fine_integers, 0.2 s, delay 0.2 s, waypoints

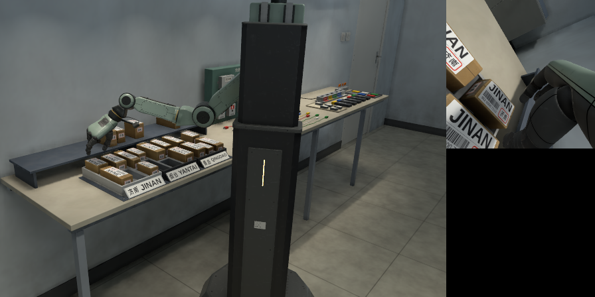R -57 759 45, 21 38 -90, -87 49 0, 41, tips 19 15 149, 19 97 150, 8 54 76, -14 51 68. Base. Camera -1602 -94 666, 93 17 -34, 19 -98 3
-5676,75863,4481,-13893,23639,3195,4085,1906,1544,14899,1945,9673,15015,811,5405,7636,-1423,5134,6807,0,0,0

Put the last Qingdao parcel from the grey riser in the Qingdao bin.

2656,78573,9395,-13636,23007,3647,4018,1916,1454,14899,1923,9634,15015,810,5339,8782,-1319,4930,7771,62,-1,-2
